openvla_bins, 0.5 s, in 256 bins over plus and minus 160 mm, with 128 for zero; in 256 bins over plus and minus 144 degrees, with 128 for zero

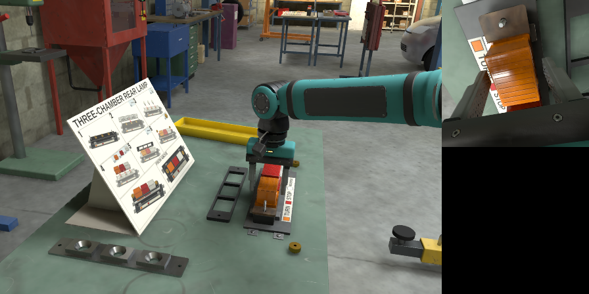R 116 100 983, -3 92 39, -97 -11 20, 66. Camera 546, 3 -92 -39

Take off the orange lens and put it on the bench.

128 126 128 128 128 128 81
